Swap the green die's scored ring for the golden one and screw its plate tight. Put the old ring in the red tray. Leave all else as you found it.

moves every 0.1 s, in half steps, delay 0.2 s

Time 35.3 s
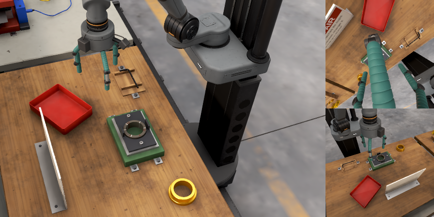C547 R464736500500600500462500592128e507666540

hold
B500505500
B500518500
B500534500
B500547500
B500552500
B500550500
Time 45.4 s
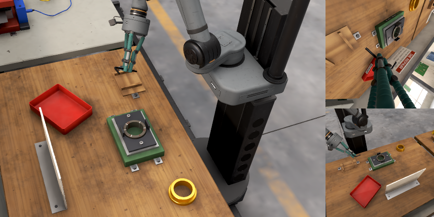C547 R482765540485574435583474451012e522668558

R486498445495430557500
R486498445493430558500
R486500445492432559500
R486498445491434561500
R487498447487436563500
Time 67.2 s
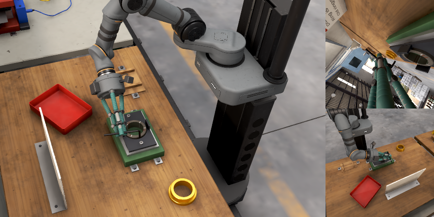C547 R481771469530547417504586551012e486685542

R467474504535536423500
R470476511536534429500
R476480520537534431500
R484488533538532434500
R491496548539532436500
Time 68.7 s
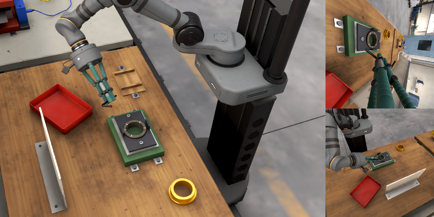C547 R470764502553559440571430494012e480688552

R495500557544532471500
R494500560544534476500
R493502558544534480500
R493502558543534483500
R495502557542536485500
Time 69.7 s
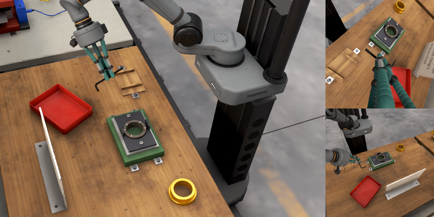C547 R467765532542581459515449415012e486679560

R523522542532548507500e564450500
R529526540529550511500
R531528539524552515500
R531528539524554518500
R530528537520554520500
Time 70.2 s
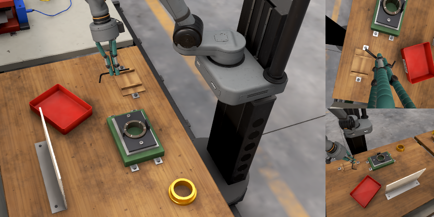C547 R472771544520593469476474407012e501667560

R529528535514554522500
R524522529508544518500e554486480
R516514521506530513500e535494480
R511512515505522511500e522496486
R511512515502522510500e519498485
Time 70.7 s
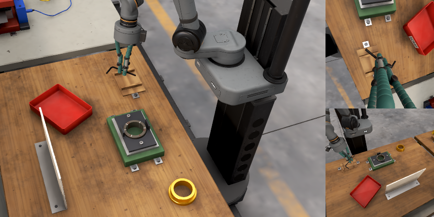C547 R479777553489597478440476424012e520660557

R512510517500522511500e518502476
R513510514501524513500e519506474
R514514516500528515500e523508478
R517516519499532516500e525512488
R516514521499532516500
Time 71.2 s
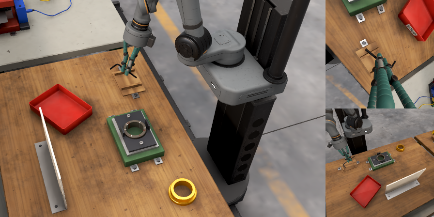C547 R482780556474595483428469438012e525660552

R516518521497532517500
R515526524493534519500
R514534522496526515500e527540521
R509540516501512506500e518542511
R505536506e507534506
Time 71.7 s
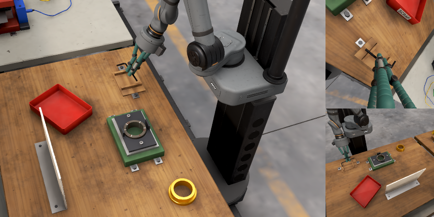C547 R486787562454588489419453464012e533667554

R501524502502502499500
R499512503
hold
R500500500
hold
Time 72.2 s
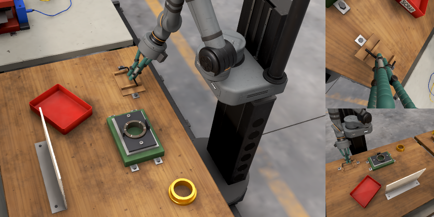C547 R487793563453588490419453465012e534672555

hold
R500504500
R500510500
R500518500
R500522500
R500522500
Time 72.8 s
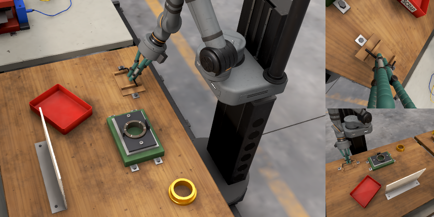C547 R487795563453588490419453465012e533674556

R500516500500500500512
R500518500
hold
hold
hold
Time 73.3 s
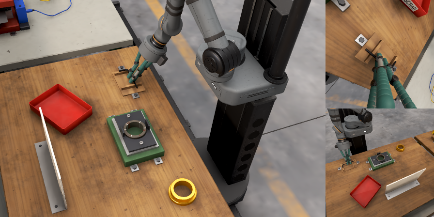C547 R487797563452587490419452465018e533676557

hold
R497508499
R501500497
R507484497
R512466492499498498494
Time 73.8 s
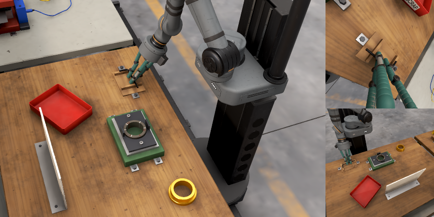C547 R487797563453588491419453465023e533676557

R507456481493486494496
R501458473485474487500
R497458469481466482500
R494450459479456483500
R497444444477448484500e471488498
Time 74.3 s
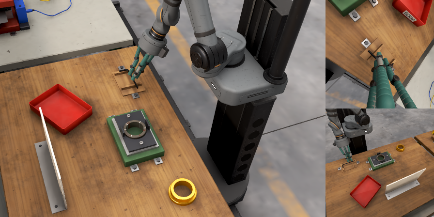C547 R489787559461590480421456458020e532668556

R499450439479444488500e476502491
R500460432481444493500e474510490
R497476425487442501500
R497490420494442507500
R500500417505442511500
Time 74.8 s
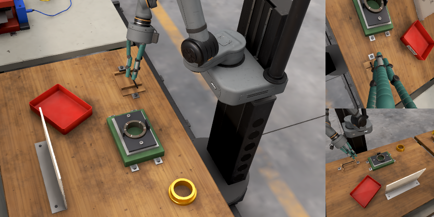C547 R488775543487587453443455432020e525664554

R501506414514442516500
R500508417524442518500
R499506419531442519500
R498506422540442519500
R497508427545442517500
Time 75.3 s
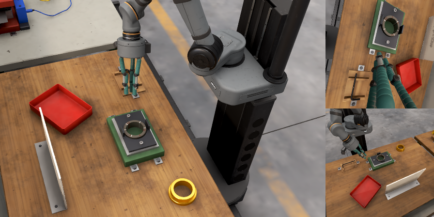C547 R487776521502592461492462408020e523664540

R499510435545448512500
R496512447539456509500
R496514467522476505500
R498512486
R499506498501500502500
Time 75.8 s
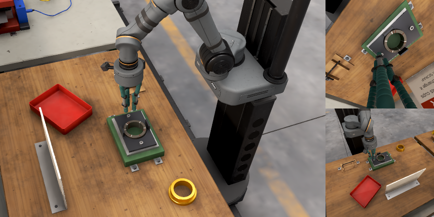C547 R487778503501600499540499408020e529665515

hold
hold
hold
hold
hold
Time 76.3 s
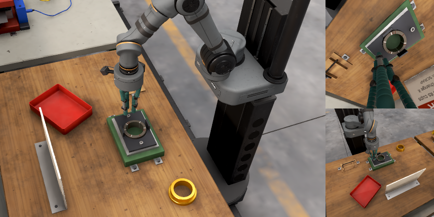C547 R487780502500600500540500409020e529666513

hold
hold
R500510500
R499518498
R499526498
R499526498
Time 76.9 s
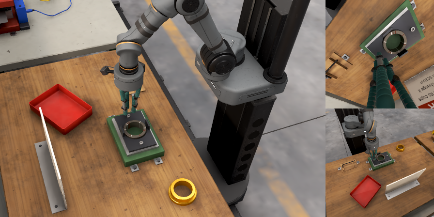C547 R487780502500600500540500408020e528666513

R500522500
R500512500
R500506500
hold
hold
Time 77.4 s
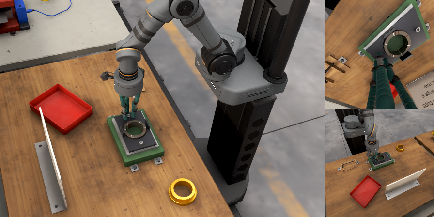C547 R487786502500600500540500408020e525668512

R499500498500500500487
hold
R500500500
hold
hold
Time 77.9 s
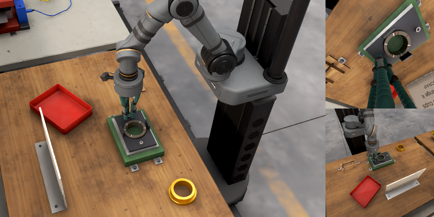C547 R487786502500600500540500408013e525669512

hold
R498498501500492500500
R498498501500454500500
R498498501500412500500
R498498501500390500500
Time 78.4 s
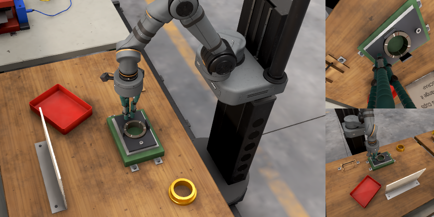C547 R487786502500600500552500415012e524668512

R498498501498386501500
R498498501498388501500
R498498501500388500500
R498498501500386500500
R499498503500386500500
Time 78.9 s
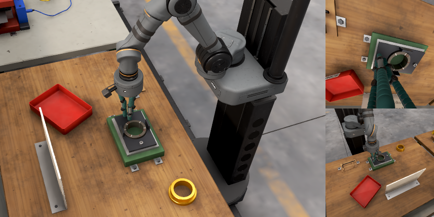C547 R487786502500600500600500490012e523667513

R499498503500388500500
R499498503500388500500
R498498501500386500500
R498500501499388498500
R499498503499388498500
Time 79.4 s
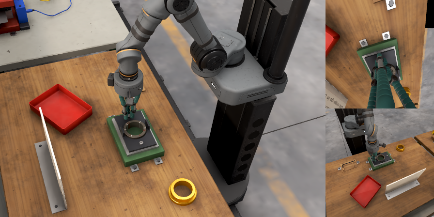C547 R487786502500600500558500581012e521666514

R499498503500388500500
R498500501500386500500
R498500501500386500500
R496500502500386500500
R496500502500388500500
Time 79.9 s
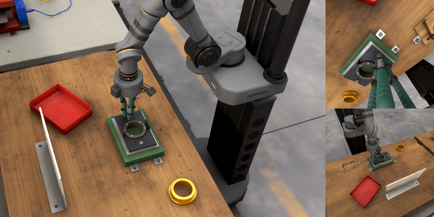C547 R487786502500600500449500586012e518665517

R496500502500388500500
R496500502500388500500
R496500502500386500500
R496500502500388500500
R496500502500386500500
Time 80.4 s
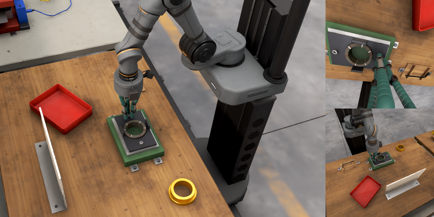C547 R487786502500600500401500511012e517665519

R496500502500388500500
R496500502500386500500
R496500502500386500500
R496500502498386501500
R496500502498402501510
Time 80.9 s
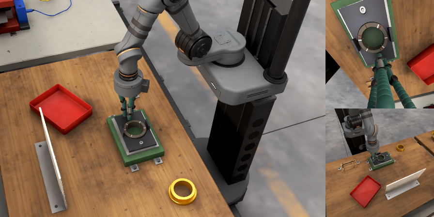C547 R487786502500600500441500419012e515665522

R496500502500480500508
R498500501503564501500
R500500500501606502500
R502500499500614500500e510498484
R503500501500614500500
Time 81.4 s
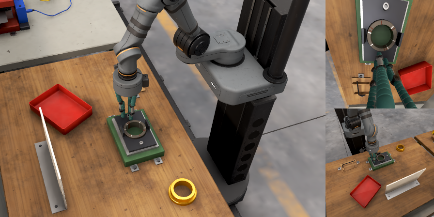C547 R486786502500600500457500410020e514665523

R502500499502614499500
R500500500502612499500
R498500501500612500500
R500500500501612502500
R502500499503612501500
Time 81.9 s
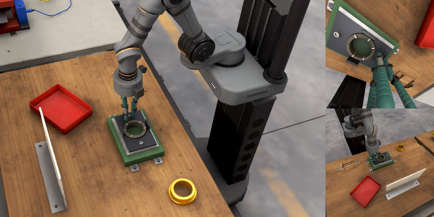C547 R486786502501600500400500493020e516665520

R502500499502614499500
R500500500500614500500
R498500501501612502500
R500500500501612502500
R502500499500612500500
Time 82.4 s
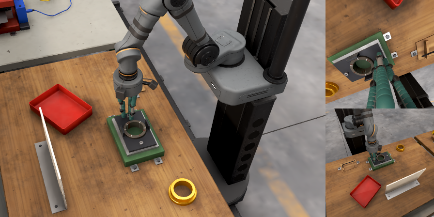C547 R486786502500600500444500583020e518665517

R500500500500612500500
R498500501500612500500
R500500500502612499500
R500500500502614499500
R500500500503612501500
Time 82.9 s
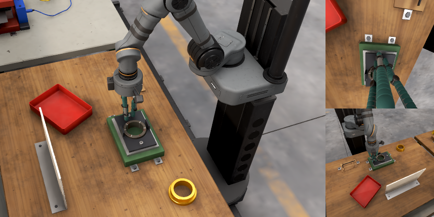C547 R486786502500600499552500585020e520666515

R500500500501612502500
R502500499501614502500
R500500500500614500500
R500500500500606500500
R500500500502566499500
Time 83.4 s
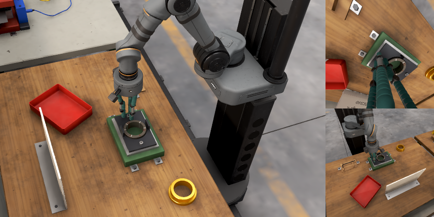C547 R487786502500600500600500508020e522667513

hold
hold
hold
R500500500500500500487
hold
hold
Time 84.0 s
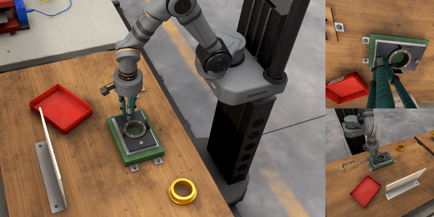C547 R486786502500600500595500469020e523667513

hold
hold
hold
R498500501501474502500
R498500501498430501500
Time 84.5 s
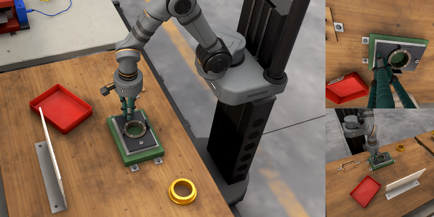C547 R487786502501600500595499468012e523667513

R499500503498398501500
R499500503500388500500
R498500501500386500500
R498500501500386500500
R498500501500386500500
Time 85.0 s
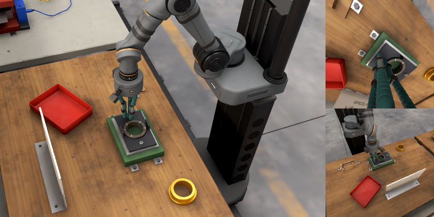C547 R487786502500600500595500531012e522667514

R498500501500386500500
R498500501500388500500
R498500501500388500500
R496500502499386498500
R496500502499388498500
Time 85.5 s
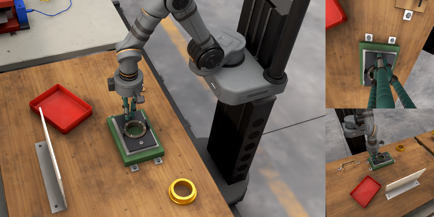C547 R487786502500600500521500598012e520666515

R496500502498388501500
R498500501498386501500
R498500501500386500500
R496500502500386500500
R496500502500386500500
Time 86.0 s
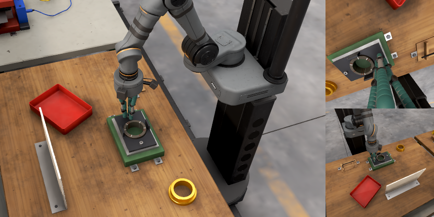C547 R487786502500600499419500559012e517665518

R496500502500386500500
R496500502500388500500
R496500502500388500500
R496500502499386503500
R496500502499386503500
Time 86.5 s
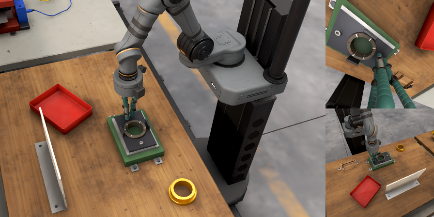C547 R487786502501600500405501469012e515665521

R496500502500388500500e498500505
R496500502500386500500
R496500502500436500510
R496500502501526502508
R496500502501590502500
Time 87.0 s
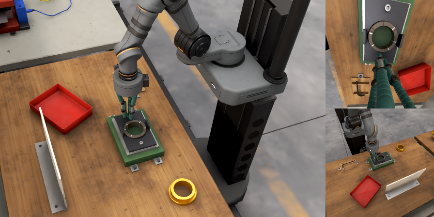C547 R487786502501600500479500402012e514665523

R500500500501612502500
R502500499500614500500
R502500499500614500500
R500500500500612500500
R500500500502612499500
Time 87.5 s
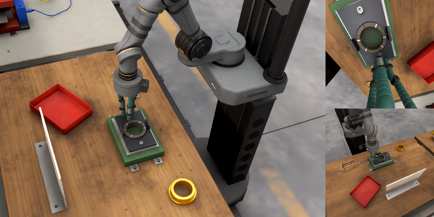C547 R486786502500600500424500436020e515665522

R500500500502614499500
R500500500500614500500
R500500500501612502500
R503500501501614502500
R502500499500614500500
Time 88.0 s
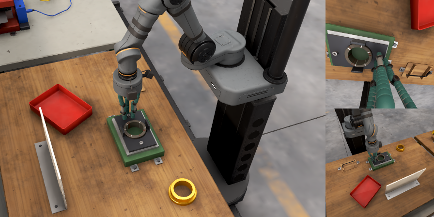C547 R486786502500600500406500534020e517665519

R500500500500612500500
R500500500502612499500
R500500500502612499500
R500500500501612502500
R500500500501612502500
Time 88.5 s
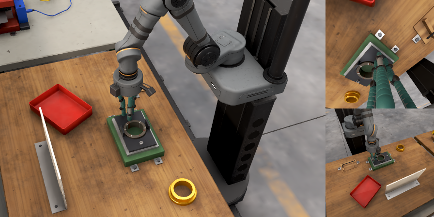C547 R486786502500600500482500598020e519665517

R500500500500612500500
R500500500500614500500
R500500500500614500500
R500500500502612499500
R500500500502612499500
